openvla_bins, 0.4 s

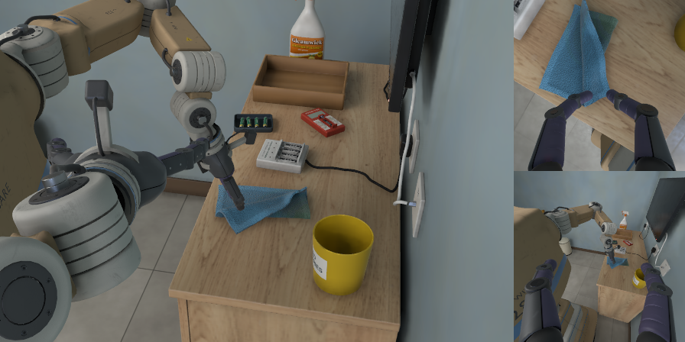R -131 -25 625, -6 -29 96, 100 -1 6, 126, tips 0 -74 146, 0 74 147. L -43 55 1214, 29 69 66, 40 54 -74, 20, tips 0 19 146, 0 -18 147. Camera 1633, 1 -81 -59

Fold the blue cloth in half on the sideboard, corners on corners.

128 128 128 128 128 128 255 128 128 128 128 128 128 122 130 125 128 127 126 41 128 128 128 128 128 128
